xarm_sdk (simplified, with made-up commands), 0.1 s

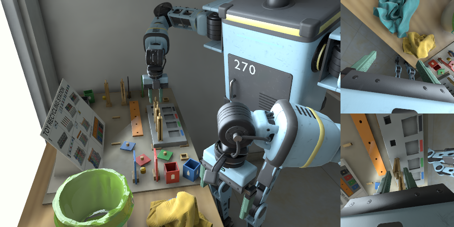R 256 -397 163, 0 0 -100, -86 51 0, 34. L 535 227 269, 0 0 -100, 0 -100 0, 110. Base. Camera 908 465 771, -55 -64 -54, -76 65 1
right.set_servo_cartesian([256.3, -396.5, 162.6, -179.8, 0.0, -121.0])
right.set_gripper_position(264)
left.set_servo_cartesian([534.7, 227.1, 268.7, 180.0, 0.0, 0.1])
left.set_gripper_position(850)
base.move(0.0, 0.0, 0.0)

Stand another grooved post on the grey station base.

right.set_servo_cartesian([256.8, -403.5, 192.8, -180.0, 0.2, -120.9])
left.set_servo_cartesian([534.7, 227.2, 268.9, 180.0, 0.0, 0.1])
base.move(-0.2, -0.1, 0.0)
